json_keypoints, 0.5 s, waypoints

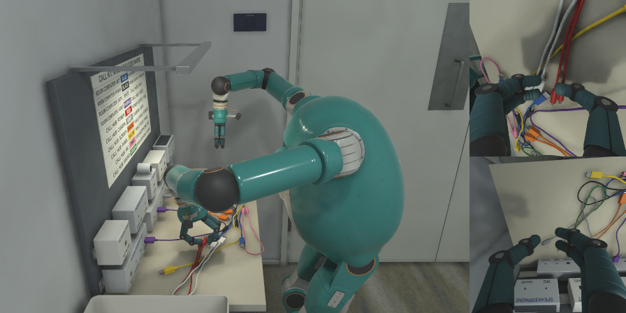R 361 -313 183, 4 0 -100, 0 100 0, 23, tips 0 -20 146, 12 19 146, -12 19 147. L 388 145 27, -32 2 -95, 95 -5 -32, 18, tips 0 18 130, 12 -17 131, -12 -17 131. Base. Camera 284 1058 682, 1 -93 -38, -100 -1 -1
{"right": {"points": [357.0, -312.2, 302.9, 361.3, -334.0, 183.0, 361.2, -291.4, 182.8], "thumb": [0.0, -20.3, 145.6], "index": [11.5, 19.3, 146.1], "middle": [-11.5, 19.5, 146.6]}, "left": {"points": [426.4, 143.0, 140.4, 406.6, 143.9, 20.5, 370.4, 146.0, 32.6], "thumb": [0.0, 18.4, 129.5], "index": [11.5, -16.6, 130.7], "middle": [-11.5, -17.3, 130.8]}, "base": [0.0, 0.0, 0.000]}

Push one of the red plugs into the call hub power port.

{"right": {"points": [357.3, -312.5, 303.0, 361.7, -334.2, 183.1, 361.6, -291.8, 183.0], "thumb": [0.0, -20.5, 145.7], "index": [11.5, 19.4, 146.1], "middle": [-11.5, 19.4, 146.6]}, "left": {"points": [441.0, 144.4, 118.7, 418.3, 146.2, -0.7, 382.4, 148.3, 12.3], "thumb": [0.0, 18.3, 129.5], "index": [11.5, -16.8, 130.8], "middle": [-11.5, -17.3, 130.7]}, "base": [-0.1, 0.0, 0.000]}
